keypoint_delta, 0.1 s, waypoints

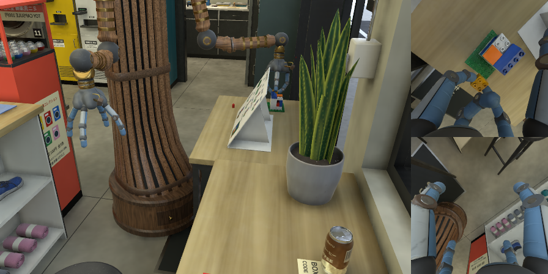R -429 589 1209, 7 99 -9, -99 8 10, 195, tips 0 -110 179, 109 0 179, 0 109 179, -109 0 179. L 408 647 1896, -6 98 -18, -19 -19 -96, 106, tips 0 151 152, 24 1 179, 0 26 114, -22 0 179. Base. Camera 1487, 0 45 89, 100 0 0

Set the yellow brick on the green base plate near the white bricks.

R499500500501500500501500500 L533531477500501497507501505i490500495m500500500r509500496 B500500500
